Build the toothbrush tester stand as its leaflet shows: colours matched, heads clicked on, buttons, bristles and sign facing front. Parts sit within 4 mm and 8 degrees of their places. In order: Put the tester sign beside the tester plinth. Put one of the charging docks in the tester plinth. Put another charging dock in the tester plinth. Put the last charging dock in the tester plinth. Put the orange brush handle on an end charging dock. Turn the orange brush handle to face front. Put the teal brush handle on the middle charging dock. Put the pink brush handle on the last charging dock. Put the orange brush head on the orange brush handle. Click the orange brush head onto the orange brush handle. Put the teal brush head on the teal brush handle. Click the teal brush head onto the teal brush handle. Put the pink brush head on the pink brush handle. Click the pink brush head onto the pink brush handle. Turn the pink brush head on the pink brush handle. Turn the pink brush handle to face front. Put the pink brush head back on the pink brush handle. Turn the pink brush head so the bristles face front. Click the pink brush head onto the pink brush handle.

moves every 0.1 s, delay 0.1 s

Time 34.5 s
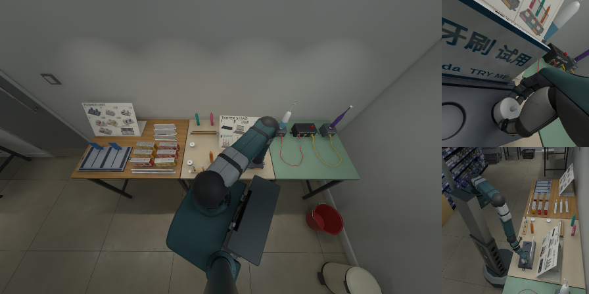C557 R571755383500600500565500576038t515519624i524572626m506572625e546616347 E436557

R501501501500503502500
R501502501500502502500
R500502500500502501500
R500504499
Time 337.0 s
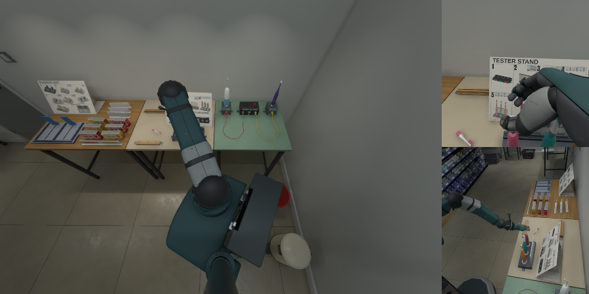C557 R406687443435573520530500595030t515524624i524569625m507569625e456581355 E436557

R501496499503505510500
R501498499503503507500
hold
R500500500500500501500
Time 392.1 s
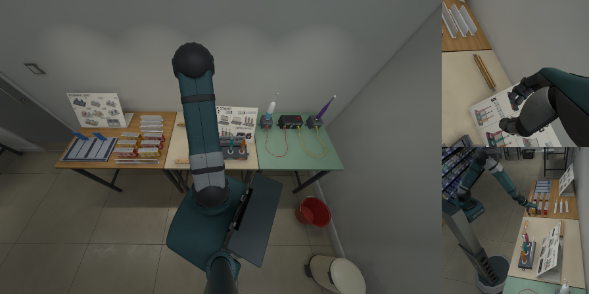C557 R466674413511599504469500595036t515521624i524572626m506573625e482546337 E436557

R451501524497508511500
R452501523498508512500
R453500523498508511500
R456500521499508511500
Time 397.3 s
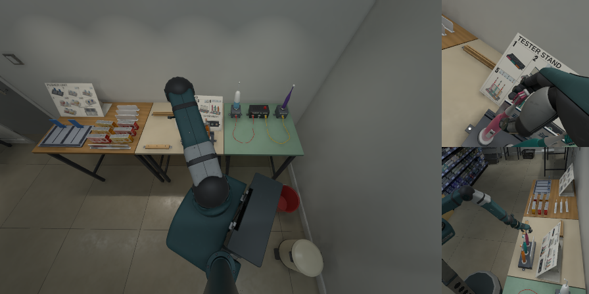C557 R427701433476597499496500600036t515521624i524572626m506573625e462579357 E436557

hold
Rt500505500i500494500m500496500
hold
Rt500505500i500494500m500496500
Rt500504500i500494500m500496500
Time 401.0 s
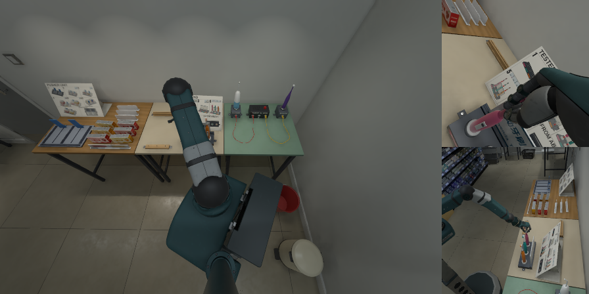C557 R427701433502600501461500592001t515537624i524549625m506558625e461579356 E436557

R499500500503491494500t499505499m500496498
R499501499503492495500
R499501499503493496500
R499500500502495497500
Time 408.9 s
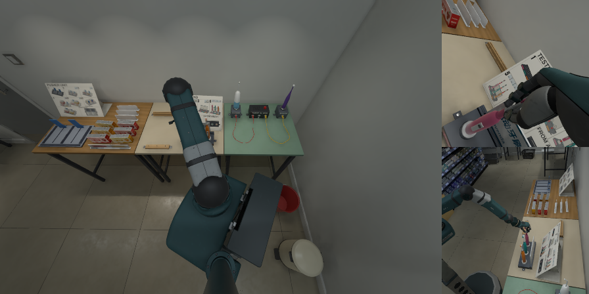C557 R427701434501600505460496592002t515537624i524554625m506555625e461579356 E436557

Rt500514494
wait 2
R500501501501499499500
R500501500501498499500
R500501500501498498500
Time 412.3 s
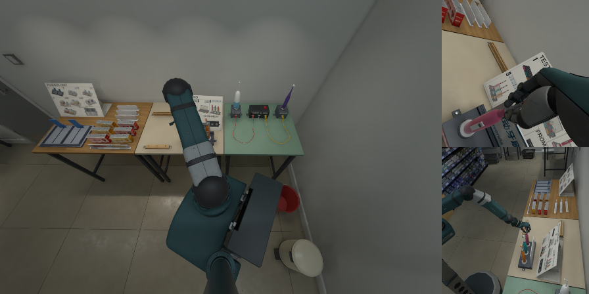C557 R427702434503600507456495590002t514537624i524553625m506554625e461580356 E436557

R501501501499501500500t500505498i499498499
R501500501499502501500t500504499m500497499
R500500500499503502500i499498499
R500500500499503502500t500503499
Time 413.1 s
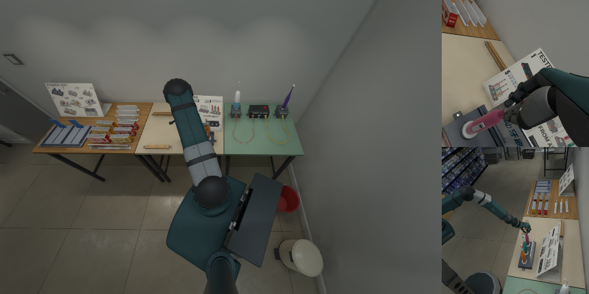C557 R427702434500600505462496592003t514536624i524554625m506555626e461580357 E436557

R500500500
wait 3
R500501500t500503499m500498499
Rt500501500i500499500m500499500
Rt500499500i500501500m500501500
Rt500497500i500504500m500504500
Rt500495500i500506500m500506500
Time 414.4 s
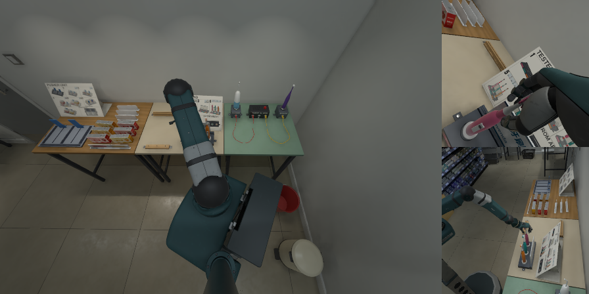C557 R427702434499600505463495593030t515524624i524569626m506569626e461581357 E436557

hold
Ri500499500
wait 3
R500492496
R499484493500500500500
R499474495
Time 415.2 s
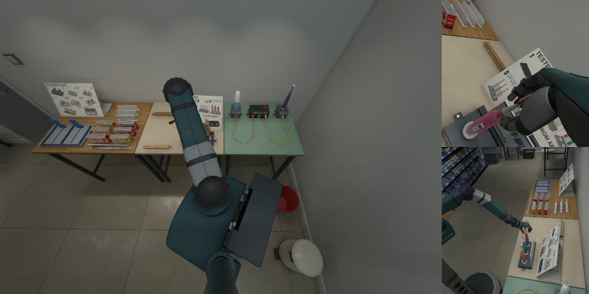C557 R427700433499600505463495593030t515524624i524569626m506570626e461579356 E436557

R500467497
R500467499
R500471500
R500477500
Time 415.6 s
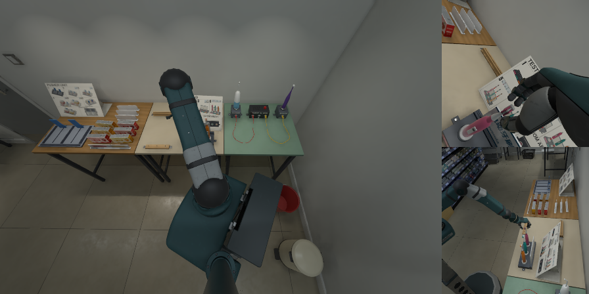C557 R427687432499600505463495593030t515524624i524569626m506570626e463569352 E436557

R499484500
R499492500
R500498500
hold
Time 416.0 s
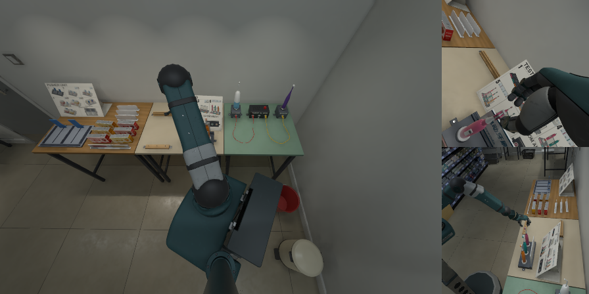C557 R427681432499600505463495593030t515524624i524569626m506570626e464564349 E436557

hold
R489499497500498500500t500495500i500505500m500505500
R477499493499496500500
R465499489499494500500
R457498487500492500500
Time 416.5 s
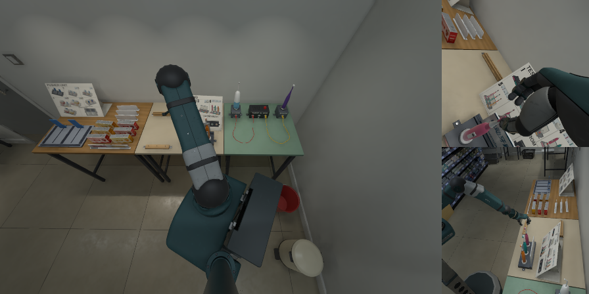C557 R422681430499600504460496592037t515521624i524572626m506573626e461565348 E436557

R452498485500491500500
R450498485499491500500
R450498484499492500500
R450497484499492500500
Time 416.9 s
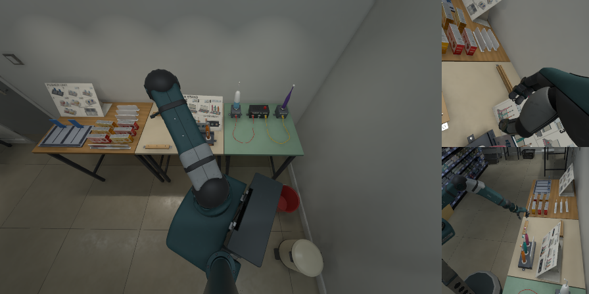C557 R402680425499600503449497586040t515520624i524574626m506575626e453567346 E436557

R450498484499492500500
R450498484500492500500
R450498484500492500500
R450497484500492500500
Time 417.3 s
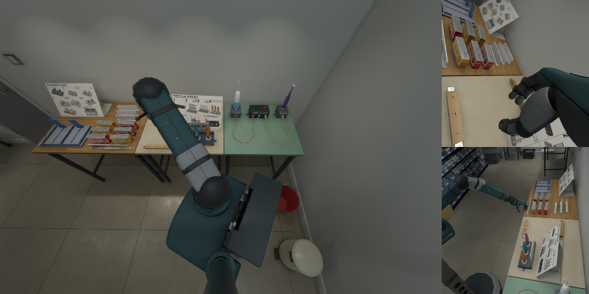C557 R381679418499600502439498579040t515520624i524574626m506575626e444571343 E436557

R450498484499492500500
R450498484499493500500
R450498484500493500500
R451497484500493500500
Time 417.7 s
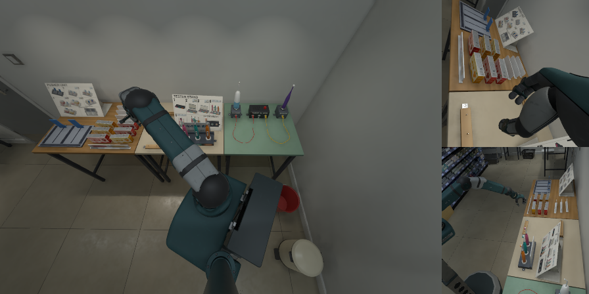C557 R359678412500600501430499571040t515520624i524574626m506575626e435579339 E436557

R455497485500494500500
R460498487500495500500
R469499490500496500500
R478499493
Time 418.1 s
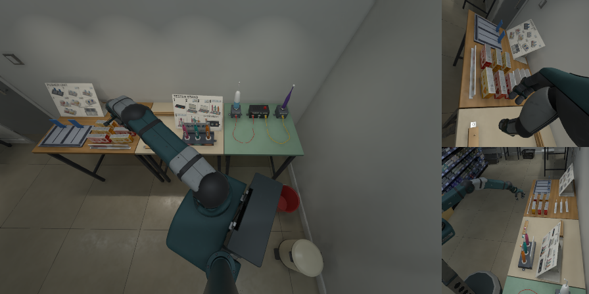C557 R340677406501600500423500564040t515520624i524574626m506575626e427592337 E436557

R489499496500499501500
hold
hold
hold
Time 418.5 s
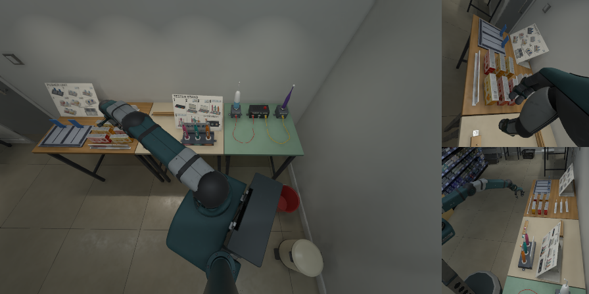C557 R334677404501600500422500562040t515520624i524574626m506575626e424598336 E436557

hold
hold
hold
hold
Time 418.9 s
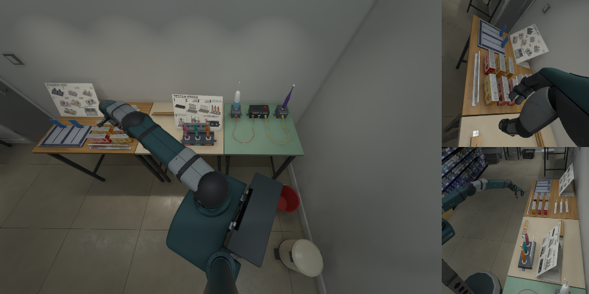C557 R334677404500600500422500562040t515520624i524574626m506575626e424597336 E436557

hold
hold
hold
hold
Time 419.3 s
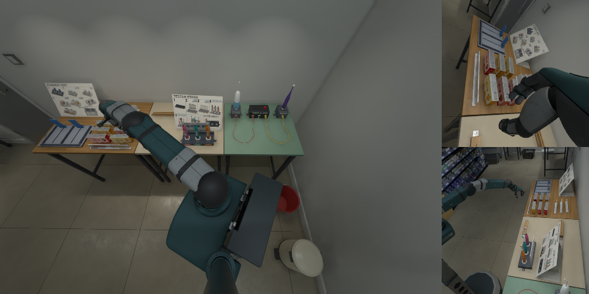C557 R334677404500600500422500562040t515520624i524574626m506575626e424597336 E436557

done
